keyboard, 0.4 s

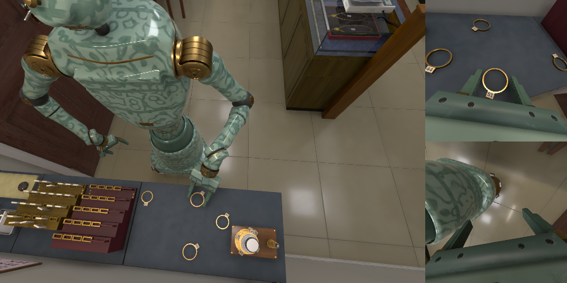R -633 1104 448, 24 97 8, -87 25 -43, 110. L -90 784 97, -37 64 -67, -87 0 49, 59. Base. Camera 1650, -3 92 40, 100 4 0

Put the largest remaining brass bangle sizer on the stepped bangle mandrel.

L> x11
